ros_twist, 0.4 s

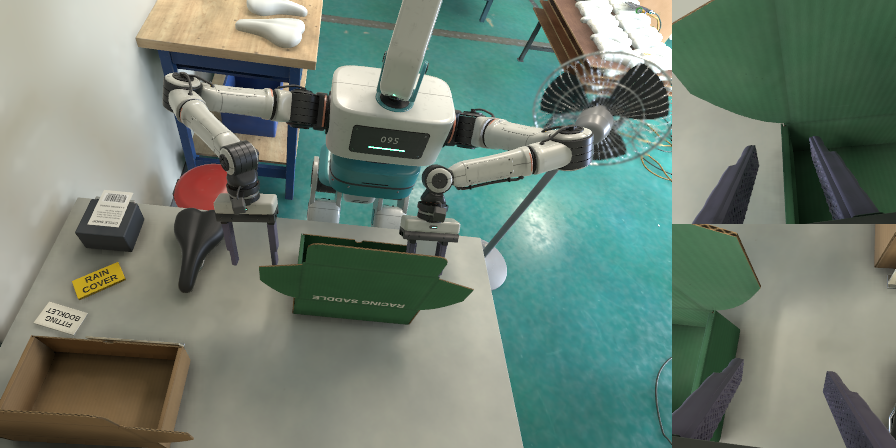R 473 -310 930, 38 14 -92, -2 -99 -16, 84. L 502 91 929, 65 2 -76, 4 -100 0, 55. Base. Camera 952 -206 1781, -58 8 -81, -3 99 12

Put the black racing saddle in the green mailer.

right_twist: {linear: {x: -0.037, y: -0.249, z: -0.049}, angular: {x: 0.07, y: 0.50, z: 0.10}}
right_gripper: {position: 0.090}
left_twist: {linear: {x: 0.000, y: -0.002, z: 0.000}, angular: {x: 0.00, y: 0.00, z: 0.00}}
left_gripper: {position: 0.055}
cmd_vel: {linear: {x: 0.000, y: 0.000}, angular: {z: 0.000}}
